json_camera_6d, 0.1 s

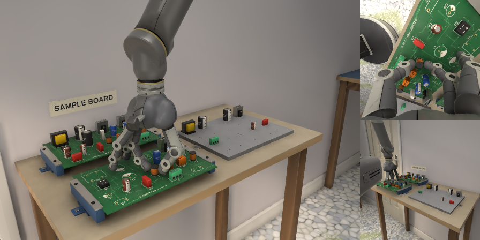R -61 105 752, 1 94 34, -93 -11 35, 20, tips 0 -23 175, 30 95 176, 0 20 178, -30 95 176. Base. Camera 404, -2 -94 -34
{"arm": {"position": [-0.061, 0.105, 0.752], "rotation": [-0.370, 0.321, -0.872, -0.929, -0.115, 0.352], "gripper": 0.020, "thumb": [0.000, -0.023, 0.175], "index": [0.030, 0.095, 0.176], "middle": [0.000, 0.020, 0.178], "ring": [-0.030, 0.095, 0.176]}, "base": [0.000, 0.000, 0.000]}

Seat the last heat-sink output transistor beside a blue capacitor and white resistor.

{"arm": {"position": [-0.061, 0.105, 0.752], "rotation": [-0.370, 0.321, -0.872, -0.929, -0.115, 0.352], "gripper": 0.022, "thumb": [0.000, -0.024, 0.175], "index": [0.030, 0.115, 0.165], "middle": [0.000, 0.022, 0.178], "ring": [-0.030, 0.112, 0.167]}, "base": [0.000, 0.000, 0.000]}
